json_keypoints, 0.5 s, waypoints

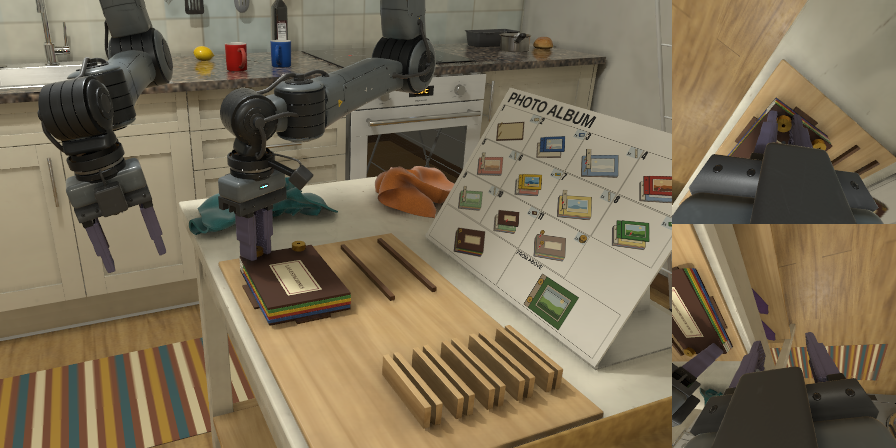R 341 -134 912, -7 20 -98, 33 -92 -21, 60. L 248 25 873, 0 0 -100, -74 67 0, 21. Base. Camera 1111 114 1283, -92 4 -40, 4 100 1
{"right": {"points": [349.5, -157.3, 1029.6, 328.2, -97.1, 920.5, 354.7, -170.4, 903.9]}, "left": {"points": [248.5, 24.8, 993.0, 233.0, 38.4, 873.1, 263.2, 10.9, 873.0]}, "base": [0.0, 0.0, 0.000]}

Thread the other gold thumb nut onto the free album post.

{"right": {"points": [349.5, -157.1, 1029.6, 328.4, -97.0, 920.4, 354.8, -170.4, 904.0]}, "left": {"points": [248.8, 25.3, 991.9, 252.1, 34.5, 871.9, 245.5, 15.7, 871.9]}, "base": [0.1, -0.2, 0.000]}
